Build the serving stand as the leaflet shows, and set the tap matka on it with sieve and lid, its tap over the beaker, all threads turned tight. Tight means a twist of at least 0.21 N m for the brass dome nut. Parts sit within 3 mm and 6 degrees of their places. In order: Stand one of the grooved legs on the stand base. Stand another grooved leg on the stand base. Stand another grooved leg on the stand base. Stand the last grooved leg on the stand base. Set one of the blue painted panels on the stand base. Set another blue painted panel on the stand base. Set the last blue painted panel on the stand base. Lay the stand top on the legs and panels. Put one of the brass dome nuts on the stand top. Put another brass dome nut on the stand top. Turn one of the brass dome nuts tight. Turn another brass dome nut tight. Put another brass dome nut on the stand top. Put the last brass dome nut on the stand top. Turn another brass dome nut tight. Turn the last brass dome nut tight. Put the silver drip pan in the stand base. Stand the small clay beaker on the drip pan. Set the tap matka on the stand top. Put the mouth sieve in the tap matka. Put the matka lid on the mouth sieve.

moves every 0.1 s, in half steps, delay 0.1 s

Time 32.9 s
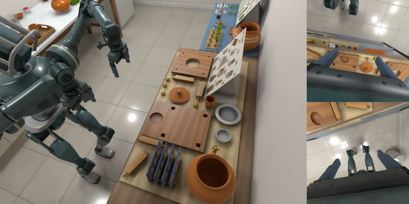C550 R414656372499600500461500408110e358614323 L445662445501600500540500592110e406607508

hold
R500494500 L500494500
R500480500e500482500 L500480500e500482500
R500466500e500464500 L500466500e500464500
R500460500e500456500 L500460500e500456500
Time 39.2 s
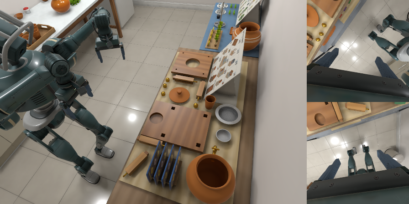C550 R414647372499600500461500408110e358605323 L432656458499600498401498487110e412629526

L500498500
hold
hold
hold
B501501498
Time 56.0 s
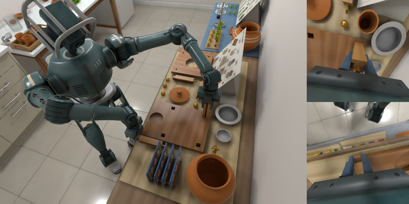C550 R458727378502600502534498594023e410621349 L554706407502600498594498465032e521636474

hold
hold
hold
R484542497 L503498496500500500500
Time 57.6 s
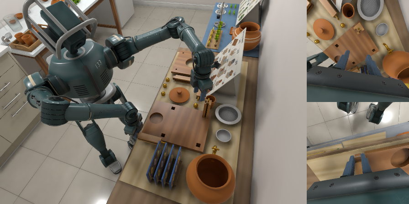C550 R458720377499600500534501594019e407619347 L538670398500600499526499403049e519625471

L450468472500582500500e496486479
L450472472500582500500
L450472474500582500500
L450472474500584500500
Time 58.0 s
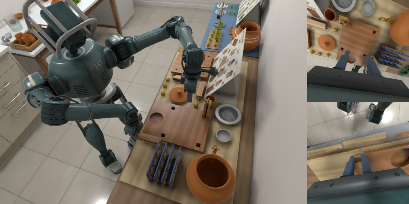C550 R458720378499600500534501594019e407619347 L527663391500600499465499406049e518621466

L450472472500582500500
L450470472500582498500
L450470472500582498500e489484471
L450470474500584500500e488482469
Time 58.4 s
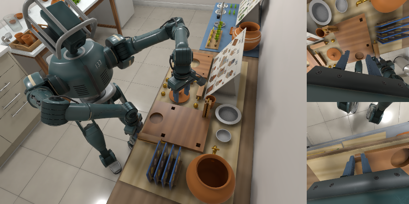C550 R458720377499600500534501594019e407619347 L516656386501600499417500444049e516619460

L450468472500582500500
L449468470500582500500
L445468469500582500500
L443466468500584500500
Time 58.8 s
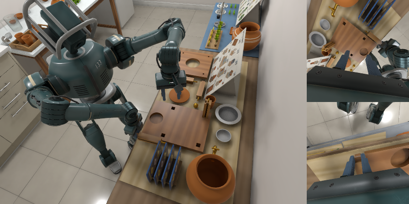C550 R458720378499600500534501594019e407619347 L505650379501600499400501503049e514616452

L441464468500582500500e473470460
R500500500500500498500 L439466466500578500500e467464461
L447468469500566500500e468470465
L458476477500548500500e472472476
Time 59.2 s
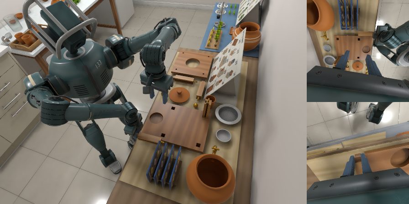C550 R458720378499600500534500594019e407619347 L492642372501600499419501559049e508611444

L478488488500526500500e482480488
hold
hold
hold
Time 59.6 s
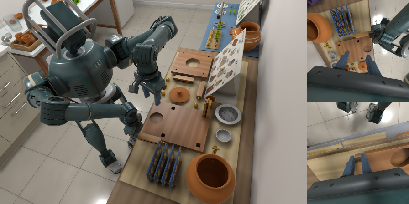C550 R458720377500600500534500594019e407619346 L488639370501600499430501571049e504607440

R494502487500492502500
R489506475499486504500
R488506469501482504500 L500500500
R489506471501480504500
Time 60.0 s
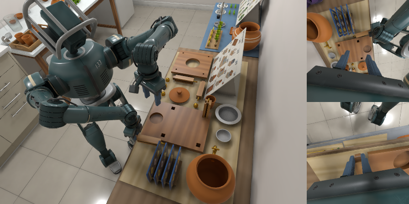C550 R456721374498600500527501596019e406620345 L488639370501600499430501571049e504607440

R489506473501480504500
R489506473499482504500
R489506471499482504500
R489508473501480504500
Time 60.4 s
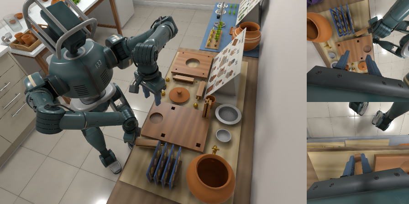C550 R454722368494600500513501599019e403623341 L488639370501600499430501571049e504607440

R490514478502482502500
R493518484502484502500
R496518489502490502500
R499516496500496502500
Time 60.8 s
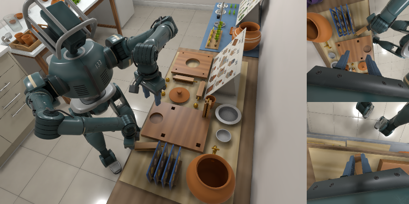C550 R452725364491600501500499600019e401626338 L488639370501600499430501571049e504607440

R500508498500498500500
hold
hold
R500500502
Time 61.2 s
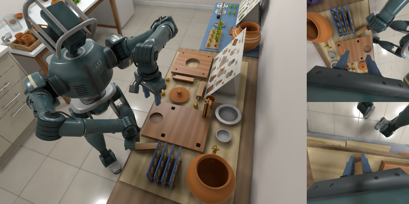C550 R452727363491600501499499600019e401628338 L488639370501600499430501571049e504607440

hold
hold
R500500500500500500513
hold
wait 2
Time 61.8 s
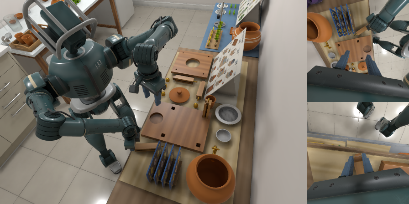C550 R452727364491600501499499600030e401628338 L488639370501600499430501571049e504607440

R500488500
R502466500500500498500
R514456501499500494514
R531466500498502487500
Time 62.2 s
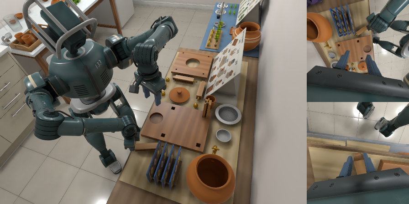C550 R453722363492600501499499600032e400624338 L488639370501600499430501571049e504607440

R533482500498502487500
R518492501500500492500
hold
R500500500
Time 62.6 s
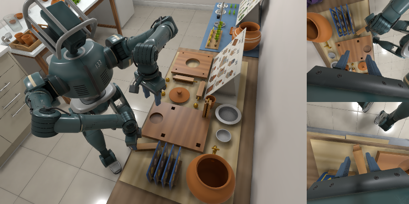C550 R457719364499600500500500600046e400623338 L488639370501600499430501571049e504607440

hold
hold
hold
R500522500
R500544500
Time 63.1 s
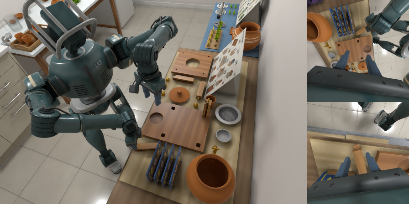C550 R458719364500600500500500600046e399623338 L488639370501600499430501571049e504607440

R502552500
R502546500
R500538500
R500530500
